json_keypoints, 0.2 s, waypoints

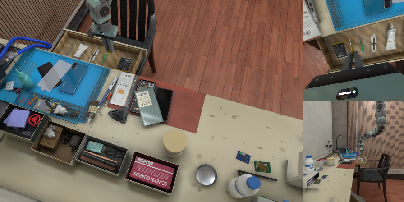R -211 -180 90, 1 0 -100, -100 0 -1, 11. Camera 206 -809 966, -14 43 -89, 95 31 0
{"arm": {"points": [-212.3, -179.7, 209.9, -195.3, -180.1, 90.1, -226.4, -180.1, 89.7]}}

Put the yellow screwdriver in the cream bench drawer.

{"arm": {"points": [-212.5, -177.5, 163.1, -202.3, -177.3, 43.2, -222.3, -177.2, 43.1]}}
